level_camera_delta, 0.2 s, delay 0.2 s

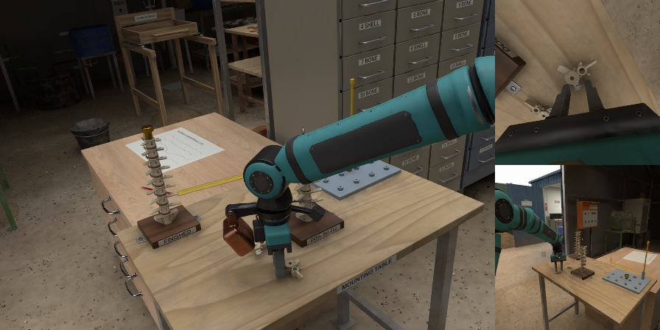R 7 586 715, 0 100 0, 6 0 -100, 29. Camera 605, -4 43 90, 99 10 0

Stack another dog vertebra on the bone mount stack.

R500503500500500500471
